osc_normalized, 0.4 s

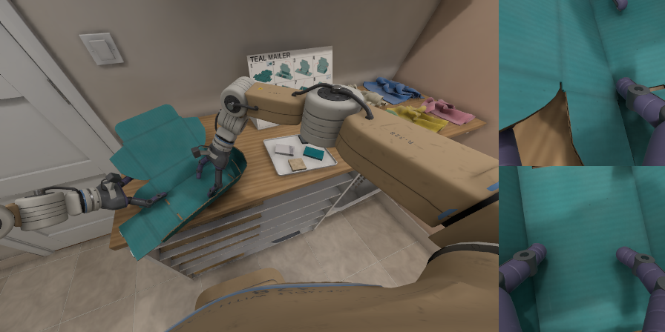R 443 32 27, -18 52 -84, 95 32 0, 69, tips 0 -43 146, 0 42 147. L 483 186 25, 45 -71 -54, -89 -41 -21, 69, tips 0 42 146, 0 -43 147. Base. Camera 100 -20 481, 63 -19 -76, -28 -96 0

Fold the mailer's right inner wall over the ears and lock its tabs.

[-0.005, 0.000, -0.022, 0.000, 0.000, 0.000, -0.11, 0.000, 0.000, 0.000, 0.000, 0.000, 0.000, 0.000, 0.002, 0.000, 0.000, 0.000, 0.000, -0.09, 0.000, 0.008, 0.006, 0.000, 0.000, 0.000, 0.000, 0.000, 0.000]
